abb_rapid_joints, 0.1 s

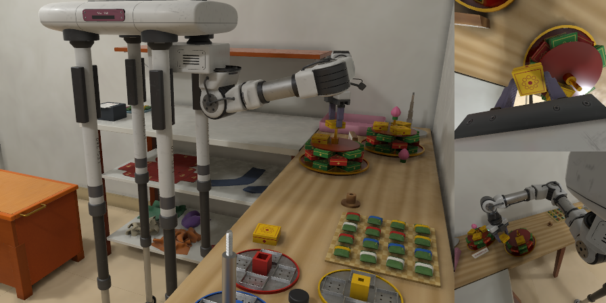R joints 17 105 -83 110 -74 91 66, 588 294 134, 1 0 -100, 47 -88 0, 54. Torso joints 562. Base. Camera 654 -1218 479, -29 91 -30, 95 31 1
MoveAbsJ [16.9,104.7,-82.8,110.4,-74.0,91.4,66.5], vmax, fine, tool0;
g_MoveTo 53.8;
Set_torso [562.4];
Set_base [0.0,0.0,0.0];

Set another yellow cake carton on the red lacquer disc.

MoveAbsJ [20.1,104.0,-81.1,110.6,-74.1,93.0,54.9], vmax, fine, tool0;
g_MoveTo 52.5;
Set_base [-0.1,-0.1,0.0];
